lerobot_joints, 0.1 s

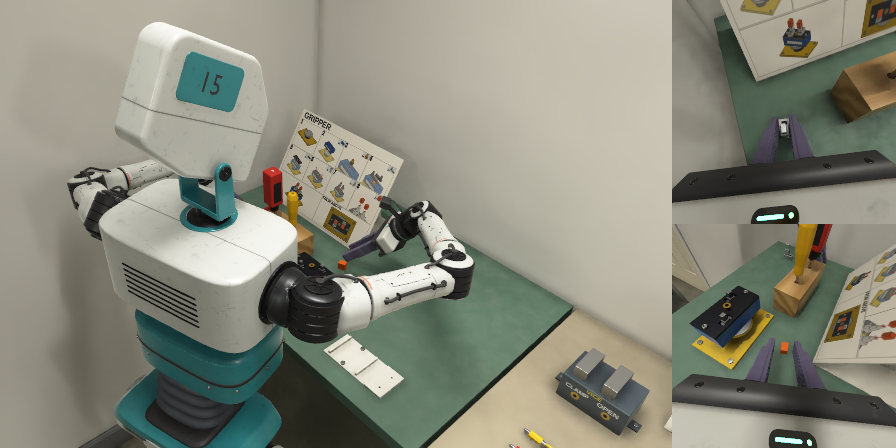R joints 80 31 -95 65 -47 61 -79, 550 -45 70, -9 72 -69, 99 12 0, 34. L joints 48 59 -52 77 -95 50 -24, 616 379 21, 52 -30 -80, -50 -87 0, 19. Torso joints 402. Base. Camera -569 -616 1068, 71 39 -59, 51 -86 4
{"right_j1.pos": 79.8, "right_j2.pos": 30.7, "right_j3.pos": -94.7, "right_j4.pos": 65.1, "right_j5.pos": -47.1, "right_j6.pos": 60.9, "right_j7.pos": -79.1, "right_grip.pos": 26, "left_j1.pos": 47.7, "left_j2.pos": 59.3, "left_j3.pos": -52.4, "left_j4.pos": 77.1, "left_j5.pos": -95.3, "left_j6.pos": 50.3, "left_j7.pos": -23.8, "left_grip.pos": 15, "t1.pos": 402.3, "forward.pos": 0.0, "left.pos": 0.0, "turn_left.pos": 0.0}

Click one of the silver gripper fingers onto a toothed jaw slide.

{"right_j1.pos": 79.1, "right_j2.pos": 30.2, "right_j3.pos": -94.6, "right_j4.pos": 63.6, "right_j5.pos": -47.3, "right_j6.pos": 61.2, "right_j7.pos": -80.1, "right_grip.pos": 26, "left_j1.pos": 47.6, "left_j2.pos": 59.3, "left_j3.pos": -52.4, "left_j4.pos": 77.0, "left_j5.pos": -95.2, "left_j6.pos": 50.2, "left_j7.pos": -23.9, "left_grip.pos": 0, "t1.pos": 402.4, "forward.pos": -0.2, "left.pos": 0.0, "turn_left.pos": 0.0}
